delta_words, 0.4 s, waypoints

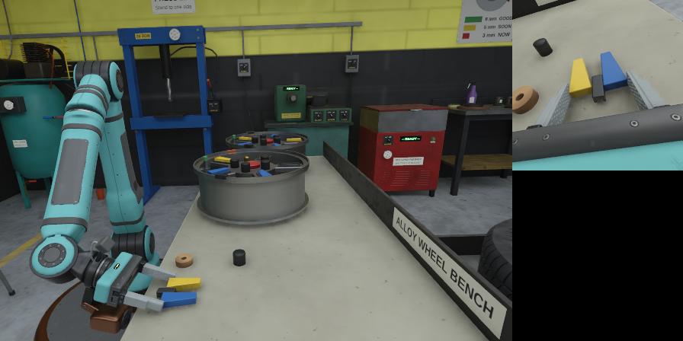R -211 419 544, 94 35 -2, -2 0 -100, 80. Base. Camera 435, -1 28 96, 100 3 0

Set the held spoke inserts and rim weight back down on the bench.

R right 1 tipaway 0 close 2 B500500500
